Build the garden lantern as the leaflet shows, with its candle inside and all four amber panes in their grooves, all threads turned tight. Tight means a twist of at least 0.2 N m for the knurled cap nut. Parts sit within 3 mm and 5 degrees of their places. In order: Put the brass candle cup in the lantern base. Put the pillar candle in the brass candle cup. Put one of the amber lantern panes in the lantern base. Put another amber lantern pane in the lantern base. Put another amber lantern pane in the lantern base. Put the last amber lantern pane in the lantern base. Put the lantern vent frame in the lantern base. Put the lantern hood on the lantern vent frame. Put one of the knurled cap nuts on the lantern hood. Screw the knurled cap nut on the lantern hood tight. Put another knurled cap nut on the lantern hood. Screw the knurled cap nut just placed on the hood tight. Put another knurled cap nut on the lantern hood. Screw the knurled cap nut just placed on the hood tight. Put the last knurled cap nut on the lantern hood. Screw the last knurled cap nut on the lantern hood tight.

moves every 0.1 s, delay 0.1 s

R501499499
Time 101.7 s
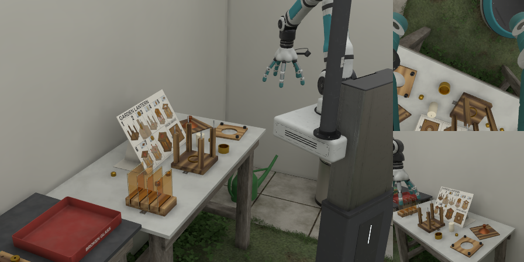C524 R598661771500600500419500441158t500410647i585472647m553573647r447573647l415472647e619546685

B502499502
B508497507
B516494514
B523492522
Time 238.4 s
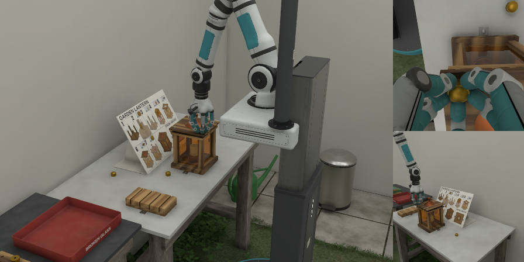C524 R503706732500600500497500600018t500483646i516495647m511513646r490513646l483495647e535550707

R501499501500553500500
R501499501500554501500
R501499500500554501500
R501499500500553500500
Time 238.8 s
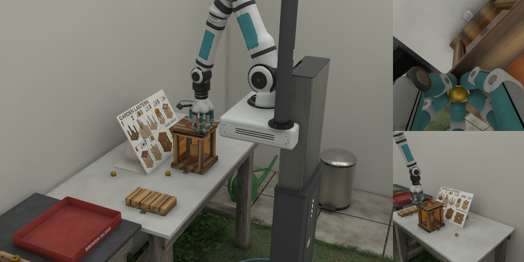C524 R503706732500600500570500572018t500483646i516495647m511514646r489513646l483495647e535550707

R501499501500553500500t500511494i484502492l516503491
R501499501500553500500
R501499500500553500500
R501499501500553500500
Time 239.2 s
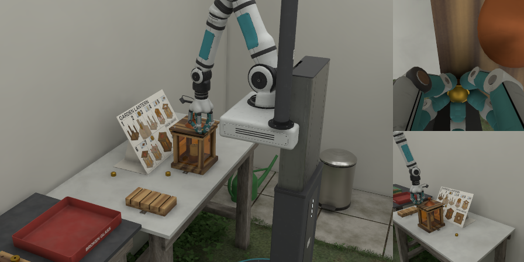C524 R503706732500600500600500500018t500483646i516495647m511514646r489513646l483495647e535550707

R501499501500539500500
R501499500500518500500
hold
Rt500509494i486501493m491491493r508490493l514503492
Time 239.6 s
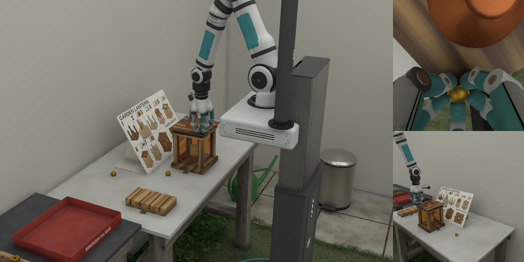C524 R503706732500600500590500456018t500483646i516495647m511514646r489513646l483495647e535550707

Rt500507496i489500495m492494495r506493495l512502494
Rt500504498i495500498m496497498r503496498l506501497
R501499501500499500500t500500501i499500500m500499500r500499500l501500500
R501499501500498500500i501500500m501500500r500501500l499500500
R501499500500498500500t500499500
R501499500500485500500i501499499m500501499r500501499l500500499
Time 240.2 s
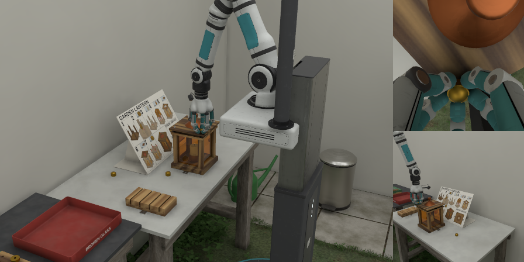C524 R503706732500600500591500458021t500482647i517495648m511515647r488515647l481494647e535550707

R501500500500464500500t500498499i501499499m501501499r499501499l499499499
R501500500500451500500t500495499i505498499m503504499r497504499l495498499
R501499500500448500500r497505500l496498500
R501499500500447500500t500497500i504499500m502503500r498504500
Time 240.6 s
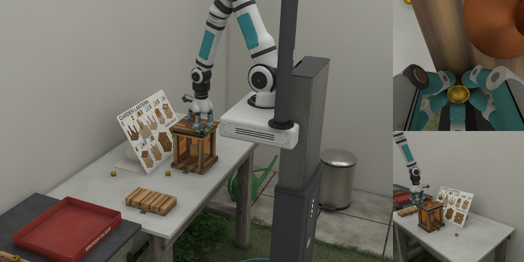C524 R503706732500600500600500501025t500480646i519494646m512516646r487516646l480494646e535550707

R502499500500447500500r500501501
R502500500500447500500
R501500501500447500500
R501499501500447500500
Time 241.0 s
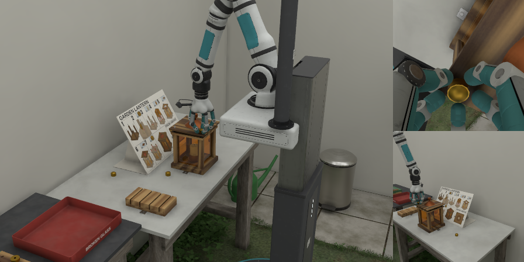C524 R503706732500600501569500572032t500476646i523493646m514519646r485520647l477492647e535550706

R501499500500447500500
R501499500500447500500
R501500500500447500500
R501500500500447500500
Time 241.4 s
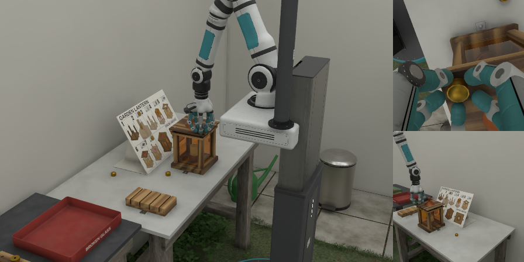C524 R503706732500600500497500600031t500476646i523493646m514519646r486519647l477492647e536550707

R501499500500447499500
R501499500500447499500
R501499500500447500500
R501500500500447500500
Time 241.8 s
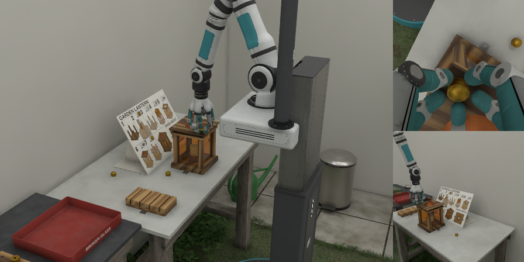C524 R503706732500600500426500568031t500476646i523493646m514519646r486519647l477492647e535550707

R501499500500447500500
R501499500500447500500
R502499500500447500500
R502500500500447500500
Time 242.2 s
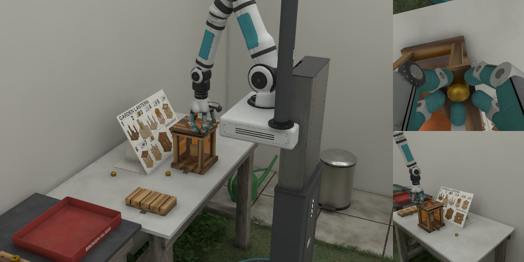C524 R503706732500600500400500494031t500476646i523493646m514519646r486519647l477492647e535550706

R501500501500447500500
R501499501500447500500
R501499500500447500500
R501499500500447500500
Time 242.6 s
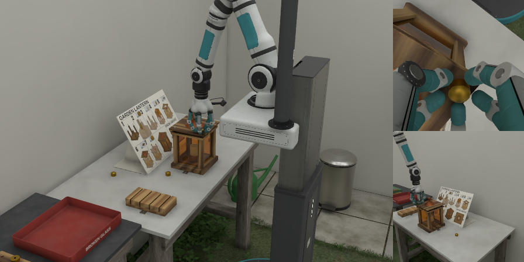C524 R503706732500600500434500425031t500476646i523493646m514519646r486519647l477492647e535550707

R501500500500447500500
R501500500500447500500
R501499500500447500500
R501499500500447500500
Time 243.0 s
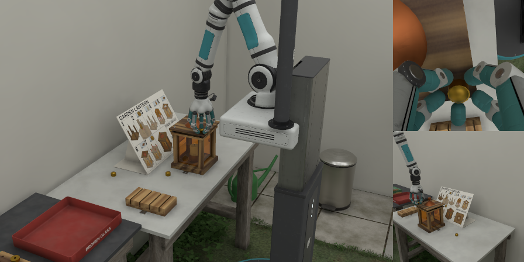C524 R503706732500600500508500400031t500476646i523493646m514519646r486519647l477492647e535550707

R501499500500453501500
R501500500500473501500
hold
hold
